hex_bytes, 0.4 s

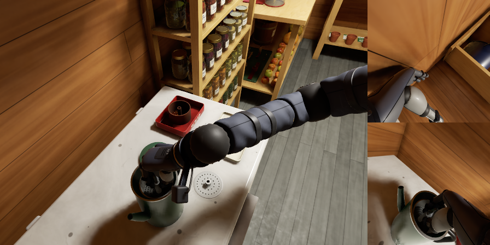R -98 510 267, -12 99 -1, -93 -11 35, 5, tips 15 35 124, 25 56 126, 6 55 125, -10 43 56, -22 42 51. L -187 238 -95, -38 -12 92, 88 26 40, 96, tips 15 12 123, 21 -106 124, 4 -106 125, -13 -107 122, -28 -104 102. Camera 649, -5 74 68, 100 6 0

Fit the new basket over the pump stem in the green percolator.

800800800800800800D937F079081081187281380085280E800800800800800800800800800800800800000800800800800800800800800800800800800800800800
